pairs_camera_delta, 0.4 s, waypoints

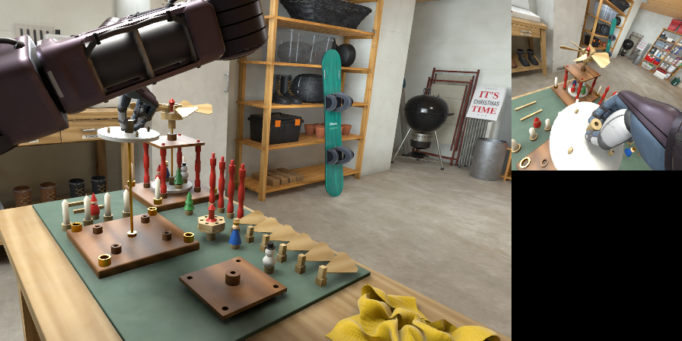R -269 -96 811, -36 84 40, 50 -19 85, 10, tips 13 27 104, 20 49 106, 5 51 104, -9 36 47, -18 35 42. Base. Camera 422, 6 -96 -26

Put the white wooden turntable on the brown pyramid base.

position x=+0 y=+4 z=+2 rotation rx=-1.0 ry=-0.7 rz=-2.3 grip=-10 thumb thumb_x=+1 thumb_y=+8 thumb_z=-2 index index_x=-1 index_y=-6 index_z=-2 middle middle_x=+0 middle_y=-4 middle_z=-1 ring ring_x=+0 ring_y=+0 ring_z=+0 little little_x=+0 little_y=+0 little_z=+0 | base forward=+0 left=+0 turn_left=+0.0
